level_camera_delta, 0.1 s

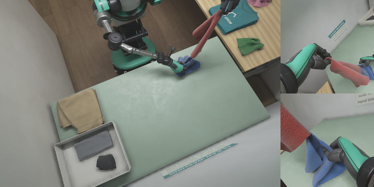R 315 1143 559, 70 61 37, 51 -5 -86, 0, tips 30 57 117, 16 59 126, 4 48 121, -13 51 122, -27 52 110. L 413 719 658, 2 96 -29, -6 29 95, 0, tips 17 -44 123, 25 -58 127, 4 -54 125, -13 -48 121, -28 -50 110. Base. Camera 1206, -2 96 29, 100 2 0

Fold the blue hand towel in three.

R497512501499511500500t490514492i504479491m501500499r500501500l500500500 L499493502502483504500t502470483i494523490m501509495r500500500l500500500 B500500500
